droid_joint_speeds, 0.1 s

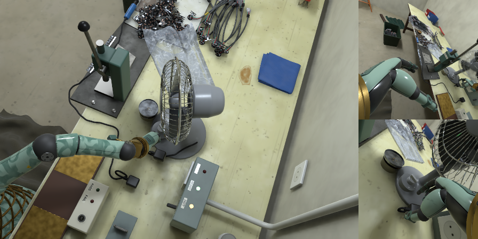R joints 127 32 -49 61 67 -39 -67, 427 -539 78, 4 -5 -100, 91 -42 6, 33, tips 13 8 104, 13 71 105, 5 37 62. L joints 124 51 90 94 128 58 -96, 408 53 310, -20 -91 -36, -90 3 43, 81, tips 13 10 103, 18 -89 104, 3 -89 105. Torso joints 534. Camera 48 -668 1189, 42 6 -91, 37 -92 11

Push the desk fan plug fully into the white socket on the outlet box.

[-0.15, 0.38, 0.17, -0.68, -0.35, -0.39, -0.87, 0.58, 0.000, 0.000, 0.000, 0.000, 0.000, 0.000, 0.000, 0.000, 0.000, 0.00, 0.00, 0.00, 0.00, 0.00, 0.00, 0.00, 0.00, 0.000, 0.000, 0.000, 0.000, 0.000, 0.000, 0.000, 0.000, 0.000, 0.000]
